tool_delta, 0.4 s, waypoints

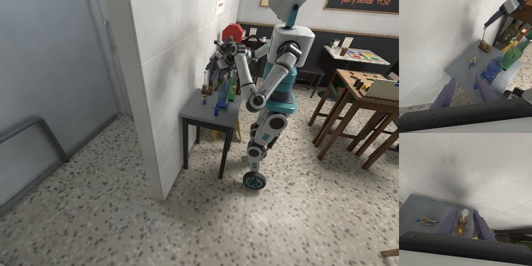R 91 550 1542, -59 80 12, 19 0 98, 48. L 132 469 1134, -32 81 49, 84 0 54, 60. Base. Camera 1496, 3 64 77, 100 -4 0

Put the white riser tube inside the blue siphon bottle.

R500500530500500500500 L500500500 B500500500
